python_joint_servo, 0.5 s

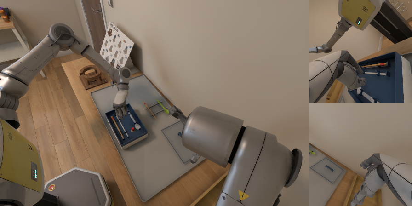R joints 78 71 -29 84 -106 99 -155, 643 -340 389, 0 0 -100, 100 0 0, 104, tips 9 -10 133, 25 112 135, 7 113 135, -11 113 131. L joints 100 56 -126 96 2 57 32, 540 89 97, 3 -43 -90, 72 63 -28, 5, tips 16 -35 134, 17 -66 135, 7 -47 80, -11 -43 71. Torso joints 619. Base. Camera 386 -401 802, 39 52 -76, 84 -54 6
right.servo_j([1.366, 1.237, -0.508, 1.468, -1.846, 1.728, -2.703])
right.gripper.move(0.104)
right.move_thumb(0.009, -0.010, 0.133)
right.move_index(0.025, 0.112, 0.135)
right.move_middle(0.007, 0.113, 0.135)
right.move_ring(-0.011, 0.113, 0.131)
left.servo_j([1.751, 0.977, -2.207, 1.674, 0.043, 1.003, 0.565])
left.gripper.move(0.005)
left.move_thumb(0.016, -0.035, 0.134)
left.move_index(0.017, -0.066, 0.135)
left.move_middle(0.007, -0.047, 0.080)
left.move_ring(-0.011, -0.043, 0.071)
torso.move(0.619)
base.move(0.000, 0.000, 0.000)

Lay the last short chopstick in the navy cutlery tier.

right.servo_j([1.365, 1.236, -0.508, 1.467, -1.847, 1.727, -2.704])
left.servo_j([1.784, 1.095, -2.185, 1.930, 0.272, 0.208, 1.007])
left.move_index(0.017, -0.065, 0.135)
left.move_ring(-0.011, -0.043, 0.070)
